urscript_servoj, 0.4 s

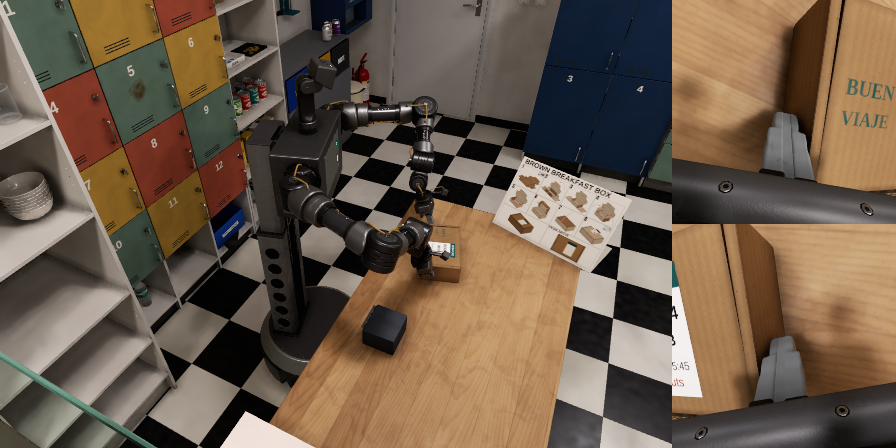R joints 91 39 -112 112 -49 -19 -28, 533 -195 49, 31 25 -92, 11 -97 -23, 0. L joints 94 17 -118 111 -49 -27 -4, 524 73 48, 36 -23 -90, -6 -97 22, 0. Torso joints 759. Base. Camera 490 -1438 1305, -18 75 -64, 98 21 -3
servoj([1.5843, 0.6801, -1.9601, 1.9563, -0.8507, -0.3356, -0.4826]) # right
rq_move(255) # right
servoj([1.6439, 0.3036, -2.0569, 1.9326, -0.8619, -0.4636, -0.0686]) # left
rq_move(255) # left
set_torso([0.759])
set_base([0.000, 0.000, 0.0000])

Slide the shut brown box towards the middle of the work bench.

servoj([1.5733, 0.7627, -1.9636, 1.7990, -0.7518, -0.3074, -0.6513]) # right
servoj([1.6076, 0.1629, -2.0587, 1.6502, -0.7343, -0.4794, -0.2866]) # left
set_torso([0.757])
set_base([0.000, 0.000, -0.0002])
